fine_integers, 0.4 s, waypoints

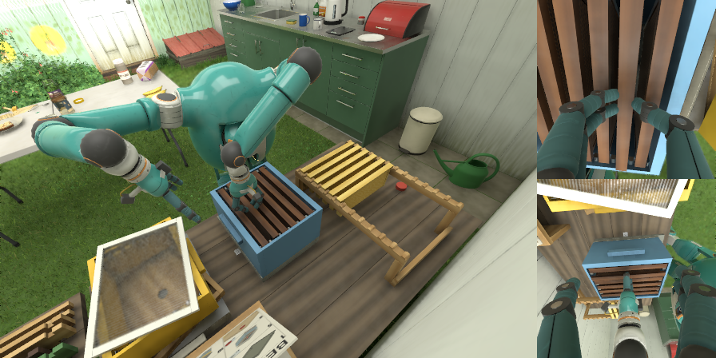R 451 -249 1060, -9 36 -93, -97 -22 1, 126, tips 0 -75 146, 12 74 146, -12 74 146. L 412 -76 894, -2 5 -100, 26 -96 -6, 15, tips 0 15 143, 12 -17 146, -12 -17 146. Base. Camera 933 -159 1528, -68 21 -70, 37 93 -8
45120,-24870,105950,-22475,17938,4413,12610,0,-7463,14589,1152,7412,14644,-1151,7434,14617,41247,-7571,89375,-30610,-4006,145,1545,0,1533,14340,1151,-1713,14564,-1151,-1731,14586,0,0,0

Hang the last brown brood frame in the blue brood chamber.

45112,-24867,105964,-22475,17934,4412,12610,0,-7471,14595,1152,7403,14651,-1151,7425,14624,41270,-7674,89445,-30583,-4008,194,1722,0,1645,14342,1151,-1815,14568,-1152,-1837,14588,-1,3,1
